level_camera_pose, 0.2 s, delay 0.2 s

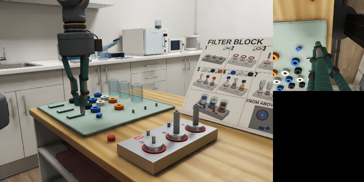R -169 177 664, 1 100 0, -15 0 -99, 13. Base. Camera 267, 0 22 98, 100 2 0
R458544416501600500485500401013 B500500500

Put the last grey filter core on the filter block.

R475540399501600500485500401009
